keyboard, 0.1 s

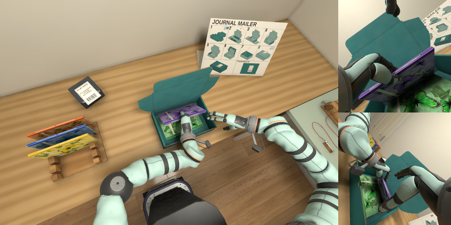R 252 583 191, -39 90 18, -83 -43 36, 81, tips 12 -10 103, 18 88 105, 4 89 105. L 131 664 249, 3 76 65, 28 62 -73, 2, tips 12 -30 105, 18 -44 106, 3 -45 105. Base. Camera 774, 8 93 37, 100 -9 0

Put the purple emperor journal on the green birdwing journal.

L> d1 f5 s4 k2 q1 x2 thumb -3 15 8 index 1 -11 6 middle 0 -5 3
